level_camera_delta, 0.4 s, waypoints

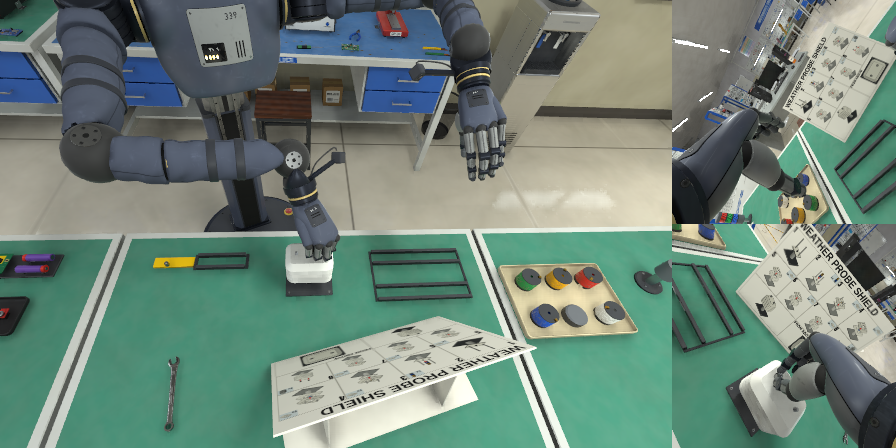R 17 608 376, 0 100 0, 56 0 -83, 0, tips 15 36 125, 16 57 126, 6 44 77, -9 40 68, -21 39 62. L 302 416 477, 27 90 -33, 15 30 94, 92, tips 15 6 124, 21 -101 125, 4 -100 126, -12 -101 122, -27 -97 106. Camera 763, 6 80 59, 100 -8 0

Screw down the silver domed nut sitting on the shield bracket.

R500500500500500500506t498495500i501504500m500500499r500500499l500500500 L500500500500500500499t500500500i500500500m500500500r500500500l499497499
